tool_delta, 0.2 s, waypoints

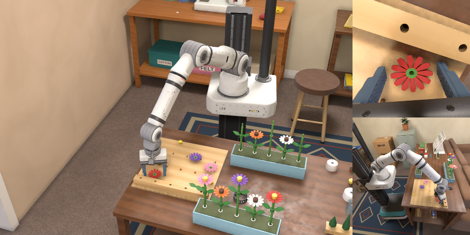R -126 1254 1344, 1 100 0, -100 1 -8, 72. Base. Camera 1279, -2 58 81, 100 3 0

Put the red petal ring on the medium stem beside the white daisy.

R500500500500500498482 B499500500
